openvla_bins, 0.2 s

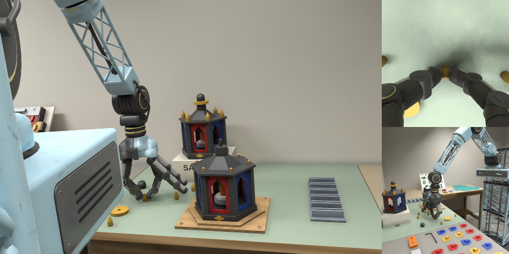R -139 194 1086, 11 97 21, 99 -11 -1, 8, tips 0 -17 176, 30 119 162, 0 14 179, -30 119 162. Camera 423, -8 -98 -20

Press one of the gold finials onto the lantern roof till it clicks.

128 128 128 128 128 128 0 128 128 127 128 126 130 128 126 126 128 126 130
